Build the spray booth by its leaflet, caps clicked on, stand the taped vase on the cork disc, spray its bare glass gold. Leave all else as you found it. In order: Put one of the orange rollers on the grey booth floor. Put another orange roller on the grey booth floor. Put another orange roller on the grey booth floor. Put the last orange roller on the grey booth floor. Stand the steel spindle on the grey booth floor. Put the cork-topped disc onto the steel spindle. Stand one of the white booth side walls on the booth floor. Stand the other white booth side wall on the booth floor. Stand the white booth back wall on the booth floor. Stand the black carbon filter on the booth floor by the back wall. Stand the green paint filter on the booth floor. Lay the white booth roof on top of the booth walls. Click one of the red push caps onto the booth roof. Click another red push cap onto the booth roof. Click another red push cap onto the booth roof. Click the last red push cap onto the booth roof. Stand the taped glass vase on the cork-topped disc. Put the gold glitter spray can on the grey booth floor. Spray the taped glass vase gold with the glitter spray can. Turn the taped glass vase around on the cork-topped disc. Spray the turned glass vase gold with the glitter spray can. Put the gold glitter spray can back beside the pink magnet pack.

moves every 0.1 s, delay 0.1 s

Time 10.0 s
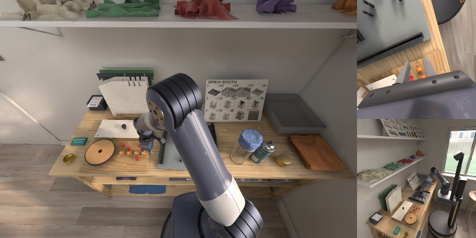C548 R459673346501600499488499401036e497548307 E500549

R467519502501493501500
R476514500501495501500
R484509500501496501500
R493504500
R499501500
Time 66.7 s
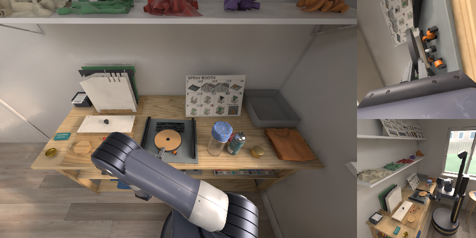C548 R478674349529511595497599490012e459583294 E500549

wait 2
R500506497502501500500
R500512495
R500513495502501500500
R501511497
R501510499
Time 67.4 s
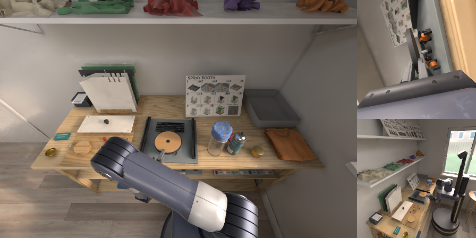C548 R478678347530509595497600491012e457589293 E500549

R501508500
R501504500
hold
R501500499500500500500
hold
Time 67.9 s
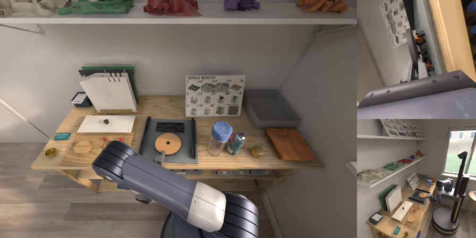C548 R478682347531508595497600492012e456593293 E500549

hold
R501500500499500500522
hold
hold
hold
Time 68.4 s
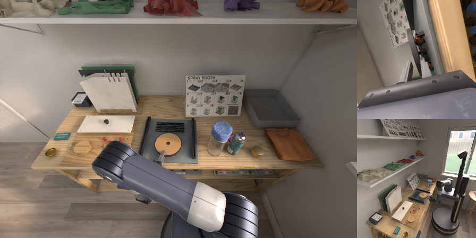C548 R478682347531509595498600491032e456593293 E500549

hold
hold
R499501496
R498502491
R496501484
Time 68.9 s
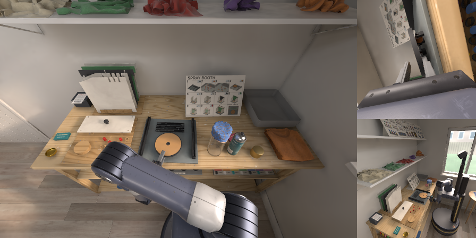C548 R478683346531509595498600491034e455593292 E500549

R495500481
R495499483
R497499487
R499500494
hold
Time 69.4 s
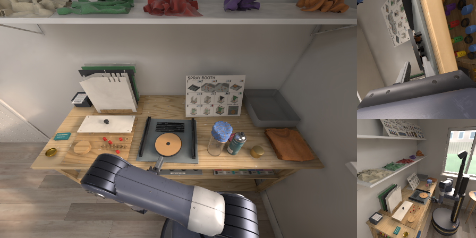C548 R475683338530509595498600491034e453593284 E500549

hold
R501499500
R501497500
R501488500501500501500
R501479501501501502492
R504476505501507505500
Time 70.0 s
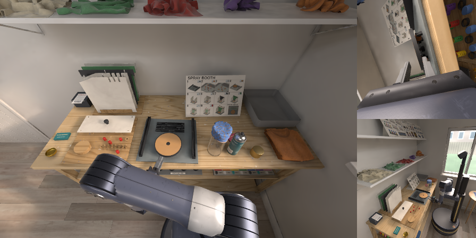C548 R475679338531509595497600492034e454589283 E500549

R508478508502513508500
R509481509502515510500
R509483509502515511500
R509484509503515511500
R509485508503515511500
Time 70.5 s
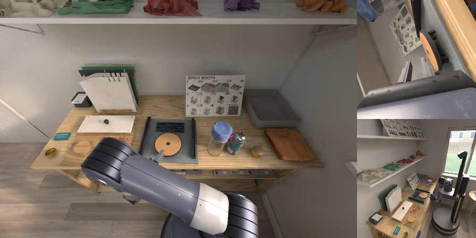C548 R479668342551513585479598498026e461577289 E500549

R509486506502515511500
R508487505501515510500
R508487506501515510500
R508487506502514511500
R508488505502514511500
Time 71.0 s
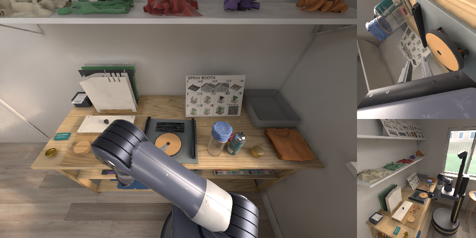C548 R483662346568522570462592509026e467569294 E500549

R507488505502515511500
R507487505502515512500
R507488505502514512500
R506488505502514511500
R506487505502514511500
